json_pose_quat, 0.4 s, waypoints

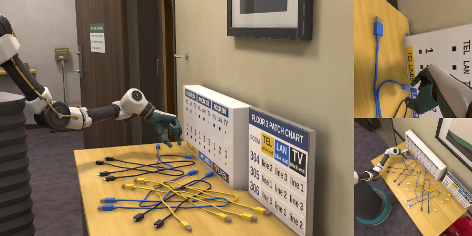R 587 -376 57, -3 -62 -79, 100 -4 0, 17, tips 15 25 124, 15 69 125, 6 44 74, -10 40 66, -21 39 59. Base. Camera -635 -1648 496, 68 70 -19, 71 -70 -2
{"arm": {"position": [0.587, -0.376, 0.057], "rotation": [0.224, 0.683, 0.654, -0.236], "gripper": 0.017, "thumb": [0.015, 0.025, 0.124], "index": [0.015, 0.069, 0.125], "middle": [0.006, 0.044, 0.074], "ring": [-0.010, 0.040, 0.066], "little": [-0.021, 0.039, 0.059]}, "base": [0.000, 0.000, 0.000]}

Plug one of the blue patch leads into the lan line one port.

{"arm": {"position": [0.595, -0.391, 0.088], "rotation": [0.256, 0.642, 0.681, -0.241]}}
